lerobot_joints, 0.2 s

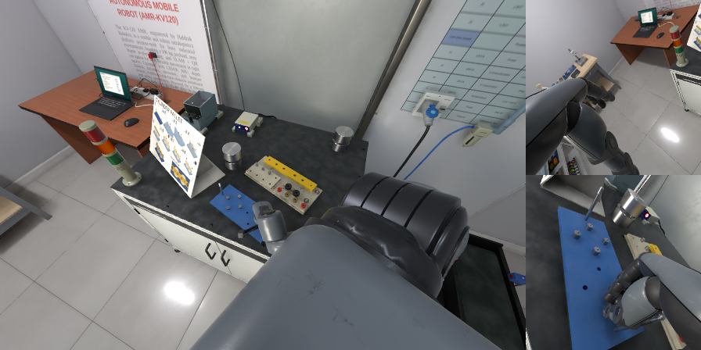R joints -23 49 -39 116 -22 -65 97, 349 -301 41, 2 -1 -100, 81 -59 2, 4, tips 16 35 123, 24 53 125, 6 57 124, -14 42 56. L joints -1 93 49 120 98 -98 32, 428 392 634, 0 0 -100, -100 0 0, 96, tips 17 13 122, 29 -106 123, 6 -107 125, -18 -107 121. Torso joints 886. Base. Head -47 51. Camera 102 -55 755, 43 -46 -78, -73 -68 0
{"right_j1.pos": -23.5, "right_j2.pos": 49.3, "right_j3.pos": -39.1, "right_j4.pos": 116.4, "right_j5.pos": -22.2, "right_j6.pos": -64.5, "right_j7.pos": 97.4, "right_grip.pos": 4, "right_thumb_x.pos": 16.3, "right_thumb_y.pos": 34.7, "right_thumb_z.pos": 123.2, "right_index_x.pos": 24.0, "right_index_y.pos": 52.9, "right_index_z.pos": 125.0, "right_middle_x.pos": 5.6, "right_middle_y.pos": 57.3, "right_middle_z.pos": 123.9, "right_ring_x.pos": -13.5, "right_ring_y.pos": 42.4, "right_ring_z.pos": 56.2, "left_j1.pos": -0.7, "left_j2.pos": 93.0, "left_j3.pos": 48.5, "left_j4.pos": 119.7, "left_j5.pos": 97.6, "left_j6.pos": -98.1, "left_j7.pos": 32.2, "left_grip.pos": 100, "left_thumb_x.pos": 16.9, "left_thumb_y.pos": 12.7, "left_thumb_z.pos": 121.9, "left_index_x.pos": 29.1, "left_index_y.pos": -106.0, "left_index_z.pos": 123.5, "left_middle_x.pos": 5.6, "left_middle_y.pos": -106.9, "left_middle_z.pos": 124.6, "left_ring_x.pos": -18.0, "left_ring_y.pos": -107.0, "left_ring_z.pos": 121.0, "t1.pos": 885.8, "forward.pos": 0.0, "left.pos": 0.0, "turn_left.pos": 0.0, "pan.pos": -47.0, "tilt.pos": 51.0}

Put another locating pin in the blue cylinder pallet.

{"right_j1.pos": -23.5, "right_j2.pos": 49.4, "right_j3.pos": -39.0, "right_j4.pos": 116.6, "right_j5.pos": -22.1, "right_j6.pos": -64.6, "right_j7.pos": 97.4, "right_grip.pos": 0, "right_thumb_x.pos": 17.3, "right_thumb_y.pos": 38.7, "right_thumb_z.pos": 122.2, "right_index_x.pos": 24.0, "right_index_y.pos": 50.9, "right_index_z.pos": 124.0, "right_middle_x.pos": 5.6, "right_middle_y.pos": 55.3, "right_middle_z.pos": 122.9, "right_ring_x.pos": -13.4, "right_ring_y.pos": 42.3, "right_ring_z.pos": 56.4, "left_j1.pos": -0.7, "left_j2.pos": 93.1, "left_j3.pos": 48.5, "left_j4.pos": 119.7, "left_j5.pos": 97.6, "left_j6.pos": -98.0, "left_j7.pos": 32.2, "left_grip.pos": 100, "left_thumb_x.pos": 16.9, "left_thumb_y.pos": 12.7, "left_thumb_z.pos": 121.9, "left_index_x.pos": 29.1, "left_index_y.pos": -106.0, "left_index_z.pos": 123.5, "left_middle_x.pos": 5.6, "left_middle_y.pos": -106.9, "left_middle_z.pos": 124.6, "left_ring_x.pos": -18.0, "left_ring_y.pos": -107.0, "left_ring_z.pos": 121.0, "t1.pos": 885.8, "forward.pos": 0.0, "left.pos": 0.0, "turn_left.pos": 0.0, "pan.pos": -47.0, "tilt.pos": 50.9}
